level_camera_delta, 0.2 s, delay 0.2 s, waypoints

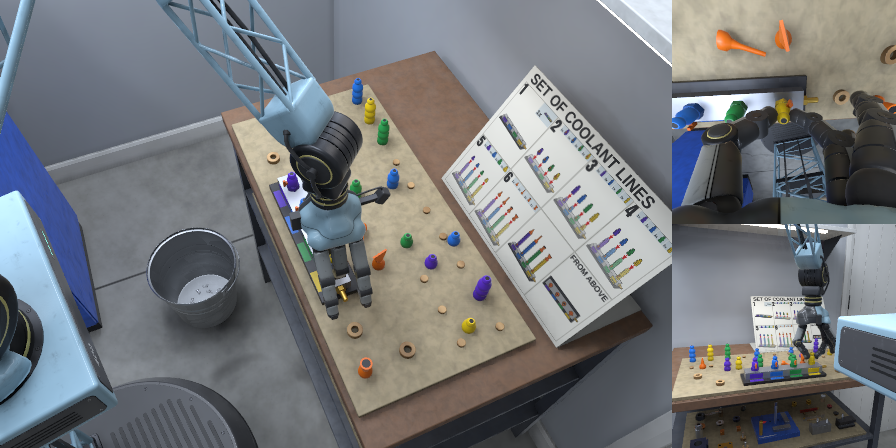R -6 865 507, 2 100 -4, 30 -5 -95, 13, tips 0 -20 175, 30 95 177, 0 16 177, -30 99 175. Base. Camera 957, 0 83 56, 100 0 0

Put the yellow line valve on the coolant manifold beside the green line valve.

R502502500501581501487t500526488i500500500m500460476r500500500 B500500500
